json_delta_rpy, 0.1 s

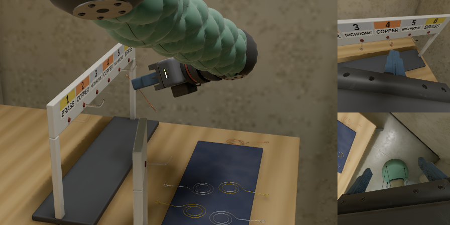R 669 -125 296, 0 0 -100, 0 -100 0, 110. L 874 304 171, 83 35 -43, 33 -94 -12, 0. Camera 22 841 543, 75 -53 -39, -58 -82 1

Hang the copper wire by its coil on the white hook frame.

{"left": {"position": {"x": 0.1, "y": -0.1, "z": -1.8}, "rotation": {"roll": 0.7, "pitch": -0.7, "yaw": 0.0}}}
